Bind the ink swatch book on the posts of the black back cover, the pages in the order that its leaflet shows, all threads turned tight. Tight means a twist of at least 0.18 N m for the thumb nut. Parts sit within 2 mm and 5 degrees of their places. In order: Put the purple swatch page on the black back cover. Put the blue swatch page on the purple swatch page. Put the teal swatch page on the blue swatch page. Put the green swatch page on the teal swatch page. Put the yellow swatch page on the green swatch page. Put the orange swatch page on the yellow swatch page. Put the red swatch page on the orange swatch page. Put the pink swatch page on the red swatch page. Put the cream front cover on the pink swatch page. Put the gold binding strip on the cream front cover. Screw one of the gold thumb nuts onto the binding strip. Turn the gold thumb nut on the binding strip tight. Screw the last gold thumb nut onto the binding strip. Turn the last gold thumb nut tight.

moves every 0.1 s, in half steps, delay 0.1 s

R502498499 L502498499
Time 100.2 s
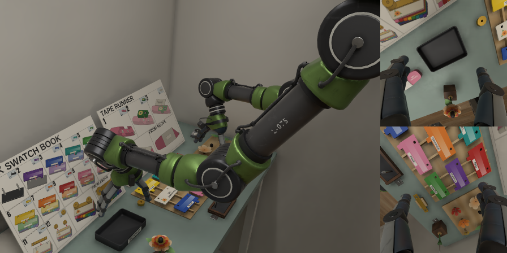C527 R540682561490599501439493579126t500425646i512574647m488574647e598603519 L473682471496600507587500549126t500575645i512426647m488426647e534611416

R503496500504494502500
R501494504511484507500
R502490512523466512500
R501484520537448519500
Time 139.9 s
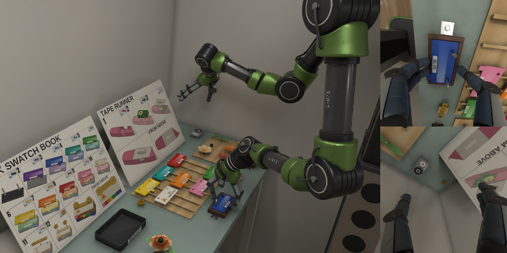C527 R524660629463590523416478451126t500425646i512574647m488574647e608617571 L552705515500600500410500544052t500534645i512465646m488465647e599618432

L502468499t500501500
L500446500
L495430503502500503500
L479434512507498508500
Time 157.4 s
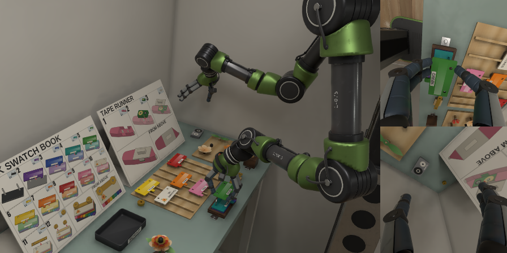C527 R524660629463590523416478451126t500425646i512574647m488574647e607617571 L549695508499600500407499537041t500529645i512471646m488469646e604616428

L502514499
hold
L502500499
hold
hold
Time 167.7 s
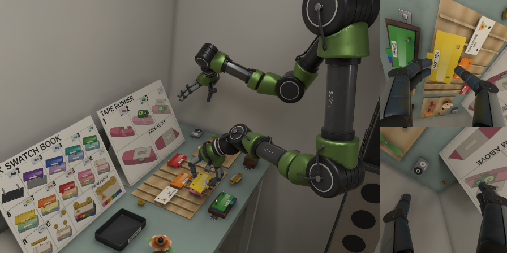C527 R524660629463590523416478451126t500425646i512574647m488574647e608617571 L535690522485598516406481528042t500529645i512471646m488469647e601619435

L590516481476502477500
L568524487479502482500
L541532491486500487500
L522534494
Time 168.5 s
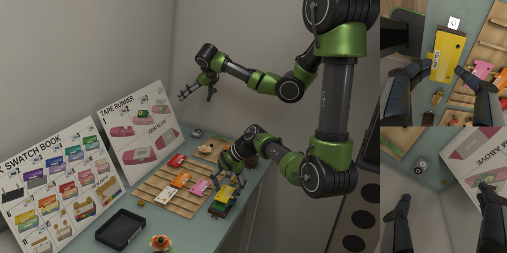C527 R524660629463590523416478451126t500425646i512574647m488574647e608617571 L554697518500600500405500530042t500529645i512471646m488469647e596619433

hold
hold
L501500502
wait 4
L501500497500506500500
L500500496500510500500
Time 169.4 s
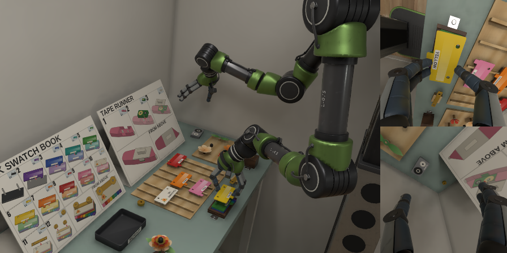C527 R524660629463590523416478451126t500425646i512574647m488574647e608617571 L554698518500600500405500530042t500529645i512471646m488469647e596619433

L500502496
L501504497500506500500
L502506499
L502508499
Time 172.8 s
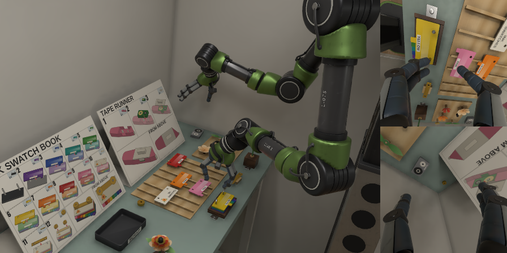C527 R524660629463590523416478451126t500425646i512574647m488574647e608617571 L543692526496600506406494533053t500535645i512466646m488465647e596620440

L400498583497496499500
L405500581491496496500
L417504569487498493500
L435510555489498492500
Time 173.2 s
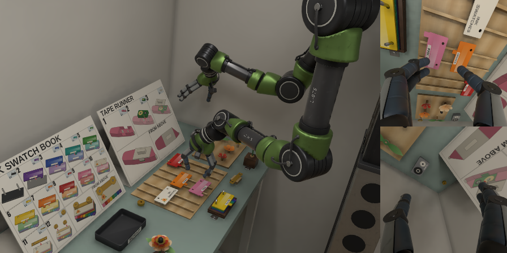C527 R524660629463590523416478451126t500425646i512574647m488574647e608617571 L526693540496600506405494531053t500535645i512466646m488465647e588623458

L458526535492500493500
L478538517
L494538506497500499500
L500528500
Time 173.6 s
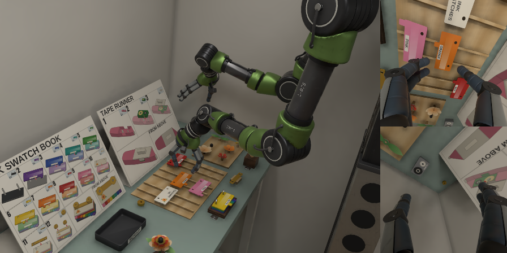C527 R524661629463590523416478451126t500425646i512574647m488574647e608617571 L517697548500600500405500530053t500535645i512466646m488465647e580622471

L502516499
L502510499
hold
hold
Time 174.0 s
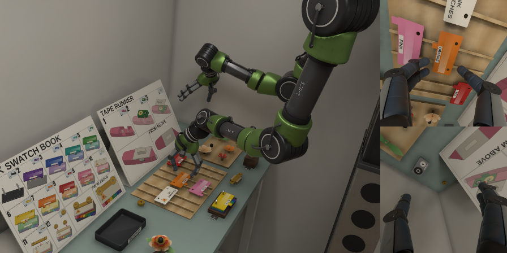C527 R524660629463590523416478451126t500425646i512574647m488574647e608617571 L517701548500600500405500530053t500535645i512466646m488465647e579621473

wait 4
L501498497
hold
hold
L501502497
L501506497
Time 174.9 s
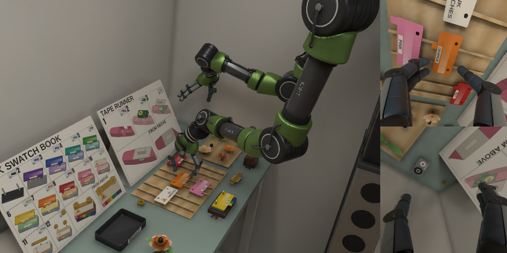C527 R524660629463590523416478451126t500425646i512574647m488574647e608617571 L517701548500600500405500530053t500535645i512466646m488465647e579621473

L502510499
L500512500
L500514500
L500514500
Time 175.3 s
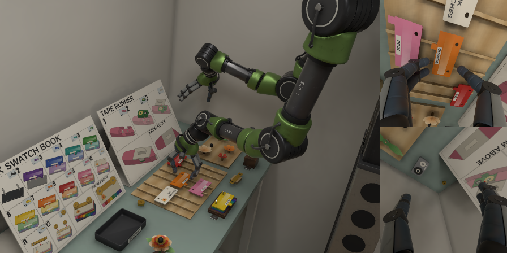C527 R524660629463590523416478451126t500425646i512574647m488574647e608617571 L517703548500600500405500530053t500535645i512466646m488465647e579621473

L502514499
L502512499
L502514499
L502512499
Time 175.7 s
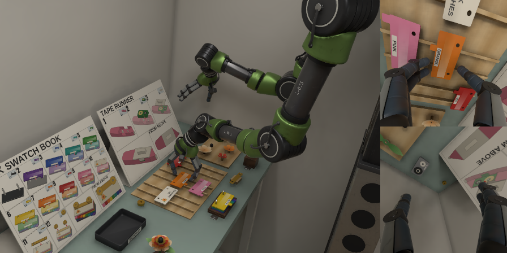C527 R524660629463590523416478451126t500425646i512574647m488574647e608617571 L517705548500600500405500530053t500535645i512466646m488465647e578621474

L501512497
L501512497
hold
L502504499
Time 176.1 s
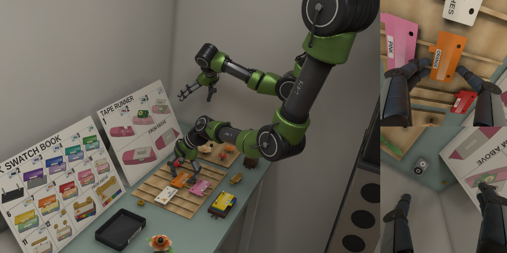C527 R524660629463590523416478451126t500425646i512574647m488574647e608617571 L516707548500600500405500530053t500535645i512466646m488465647e578621475

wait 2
Lt500497500i500503500m500503500
Lt500495500i500505500m500505500
Lm500505500
Lt500495500i500505500m500505500
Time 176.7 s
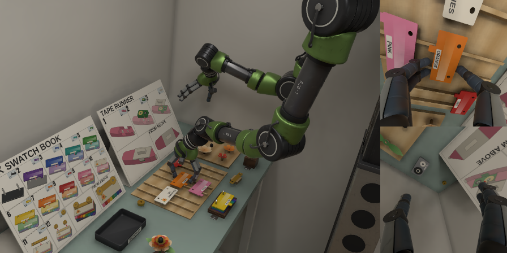C527 R524660629463590523416478451126t500425646i512574647m488574647e608617571 L517708548500600500405500530049t500533645i512468647m488467647e577621475

Lt500501500i500505500m500501500
Lt500501500i500505500
Lt500497500i500501500m500503500
Lt500491498i500502499m500506499
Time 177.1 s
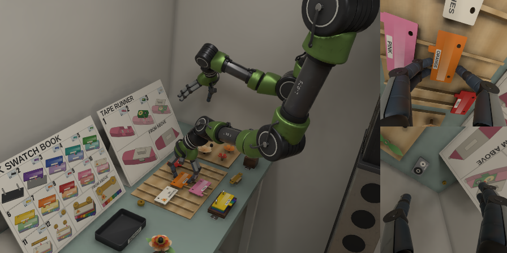C527 R524660629463590523416478451126t500425646i512574647m488574647e608617571 L517708548500600500405500530045t500532645i512472647m488468647e577621475

Lt500487497i500505498m500509498
Li500508498m500509498
Li500509498m500510498
L501486497
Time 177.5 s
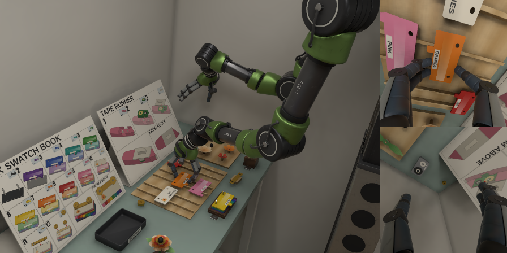C527 R524660629463590523416478451126t500425646i512574647m488574647e608617571 L517708548500600500405500530042t500529645i512471646m488469647e577621475

L501470497
L504442495503502501500
L510422490504502503500
L531424473507502505500
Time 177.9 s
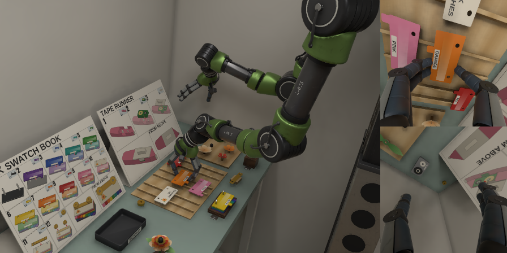C527 R524660629463590523416478451126t500425646i512574647m488574647e608617571 L517704548500600500405500530042t500529645i512471646m488469647e579621473

L556440453511502508500
L581466432514504508500
L597482416511504508500
L607492408507504505500
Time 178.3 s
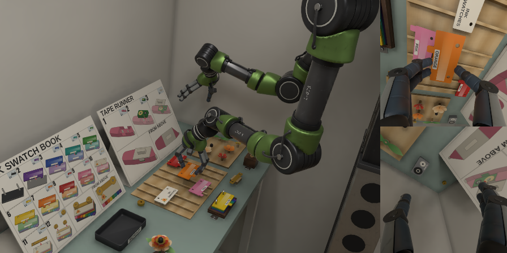C527 R524660629463590523416478451126t500425646i512574647m488574647e608617571 L524693542496600506405495531042t500529645i512471646m488469647e587623460

L608496407500504500500
L603498410495504496500
L595500417488504491500
L579508433488504491500
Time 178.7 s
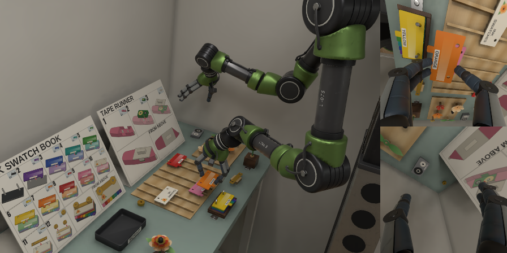C527 R524660629463590523416478451126t500425646i512574647m488574647e608617571 L541692527495600508406492534042t500529645i512471646m488469647e596620440

L563516449488502491500
L540526469492502493500
L521530484
L508526493
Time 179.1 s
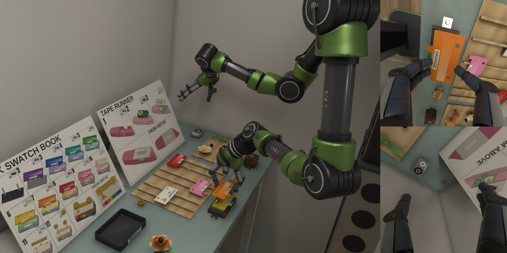C527 R524660629463590523416478451126t500425646i512574647m488574647e607617571 L553694518499600501406499535042t500529645i512471646m488469647e597618431

hold
hold
hold
hold
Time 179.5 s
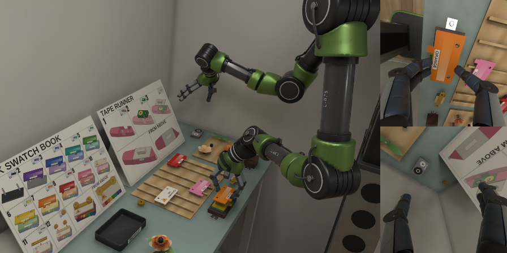C527 R524660629463590523416478451126t500425646i512574647m488574647e607617571 L554698517500600501407500536042t500529645i512471646m488469647e597618432

L503498501
L502498503498502501500
L503500505
L502502503
L503506501
L502508499
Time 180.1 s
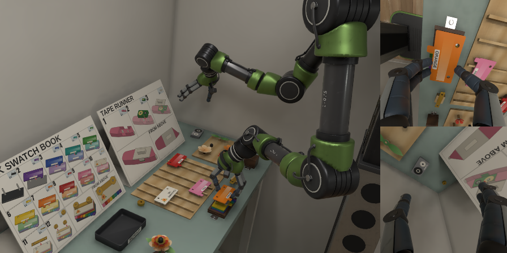C527 R524660629463590523416478451126t500425646i512574647m488574647e608617571 L554698518500600500407500536042t500529645i512471646m488469647e596618432

L502508499
L502510499
L502508499
L502508499
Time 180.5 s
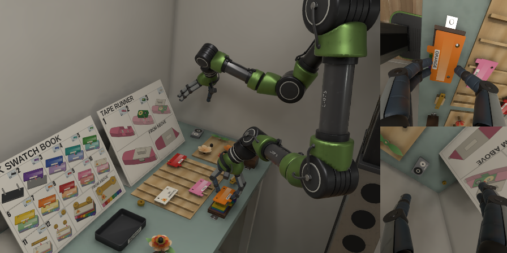C527 R524660629463590523416478451126t500425646i512574647m488574647e608617571 L554699518500600500407500536042t500529645i512471646m488469647e596619433

L502506499
hold
hold
hold
